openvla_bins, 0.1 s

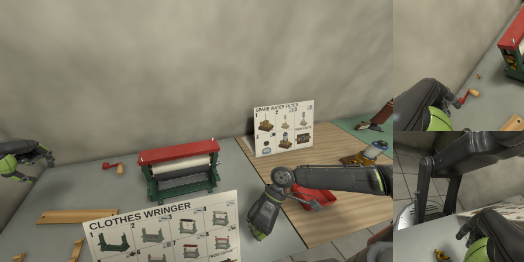R 228 357 505, 0 78 63, -64 48 -60, 22, tips 15 21 124, 15 72 125, 6 44 74, -10 40 66, -22 39 59. L -434 110 389, 1 77 64, -18 63 -76, 21, tips 15 -21 124, 15 -73 125, 6 -43 74, -10 -40 66, -21 -39 59. Base. Head -14 40. Camera 671, 0 -77 -64

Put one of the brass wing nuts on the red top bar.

128 128 128 128 128 127 59 128 128 128 128 128 128 128 128 128 128 128 128 128 128 128 128 128 128 128 128 128 56 128 128 128 128 128 128 128 128 128 128 128 128 128 128 128 128 128 128 128 128
